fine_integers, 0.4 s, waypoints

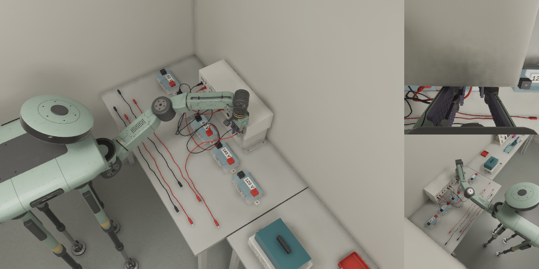R 853 -148 171, 0 -1 -100, 2 -100 1, 19. Base. Camera 164 -962 1669, 29 49 -82, 86 -52 0
85270,-14768,17137,31343,288,-15,1863,0,0,0

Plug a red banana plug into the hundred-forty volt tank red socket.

82596,-17004,22971,31402,-933,-38,1864,21,-3,0
